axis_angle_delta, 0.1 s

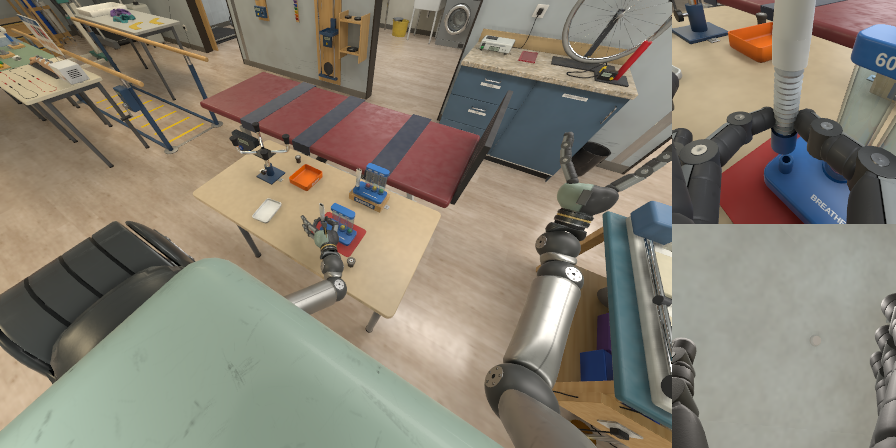R 775 -239 1307, 63 10 77, 26 91 -33, 126, tips 0 -75 145, 23 74 147, 0 74 147, -23 74 147. L 558 379 866, 73 66 -17, 67 -74 -3, 10, tips 0 16 144, 23 -78 145, 0 -12 147, -23 -77 145. Base. Head 32 53. Camera 118 37 1590, 50 32 -80, 53 -85 0

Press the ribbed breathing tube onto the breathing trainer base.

right position: -0.1 0.1 0.0; rotation: -0.67 -0.68 0.29 0.1; thumb: 0.0 0.0 0.0; index: 0.0 0.0 0.0; middle: 0.0 0.0 0.0; ring: 0.0 0.0 0.0
left position: 0.5 -0.4 -0.6; rotation: 0.11 0.10 0.99 2.7; gripper: 0.0; thumb: 0.0 -2.4 -1.1; index: 0.0 0.1 0.0; middle: 0.0 3.8 -2.6; ring: 0.0 0.0 0.0
base: 0.0 0.0 0.0
head: -0.1 0.0
